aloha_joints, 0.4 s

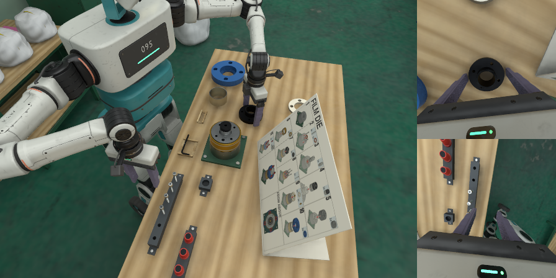R joints 104 71 -98 130 -83 91 -52, 339 -279 127, 0 0 -100, -93 -36 0, 60. L joints 82 54 -95 110 -98 81 -73, 422 243 14, 0 0 -100, 77 -64 0, 113. Torso joints 385. Base. Camera 734 -472 824, -37 49 -79, 82 58 -3
[1.439, 0.947, -1.660, 1.927, -1.708, 1.415, -1.269, 0.89, 1.820, 1.231, -1.710, 2.268, -1.443, 1.590, -0.902, 0.47, 0.385, 0.000, 0.000, 0.000]

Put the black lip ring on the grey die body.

[1.460, 0.953, -1.646, 1.939, -1.688, 1.440, -1.267, 0.74, 1.821, 1.234, -1.710, 2.270, -1.443, 1.590, -0.902, 0.47, 0.386, 0.000, 0.000, 0.000]
